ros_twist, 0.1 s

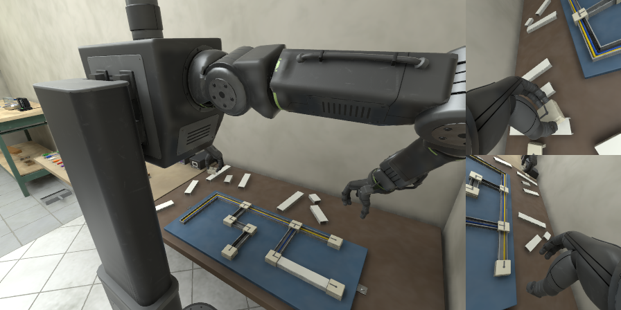R 359 -397 140, 0 0 -100, 64 77 0, 50, tips 13 8 104, 20 71 105, 5 71 106, -8 34 56, -18 33 50. L 446 226 58, -10 19 -98, -46 86 21, 31, tips 13 -16 104, 20 -59 105, 5 -60 105, -8 -35 47, -18 -35 43. Base. Camera -282 -465 580, 72 56 -42, 60 -80 -5

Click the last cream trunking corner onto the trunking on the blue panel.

right_twist: {linear: {x: 0.000, y: 0.000, z: 0.000}, angular: {x: 0.00, y: 0.00, z: 0.00}}
right_gripper: {position: 0.050}
right_thumb: {thumb_x: 0.000, thumb_y: 0.000, thumb_z: 0.000}
right_index: {index_x: 0.000, index_y: 0.000, index_z: 0.000}
right_middle: {middle_x: 0.000, middle_y: 0.000, middle_z: 0.000}
right_ring: {ring_x: 0.000, ring_y: 0.000, ring_z: 0.000}
right_little: {little_x: 0.000, little_y: 0.000, little_z: 0.000}
left_twist: {linear: {x: -0.046, y: -0.082, z: -0.003}, angular: {x: -0.09, y: -0.03, z: -1.19}}
left_gripper: {position: 0.016}
left_thumb: {thumb_x: 0.000, thumb_y: 0.000, thumb_z: 0.000}
left_index: {index_x: 0.000, index_y: 0.000, index_z: 0.000}
left_middle: {middle_x: 0.000, middle_y: 0.000, middle_z: 0.000}
left_ring: {ring_x: 0.000, ring_y: 0.000, ring_z: 0.000}
left_little: {little_x: 0.000, little_y: 0.000, little_z: 0.000}
cmd_vel: {linear: {x: 0.000, y: 0.000}, angular: {z: 0.00}}
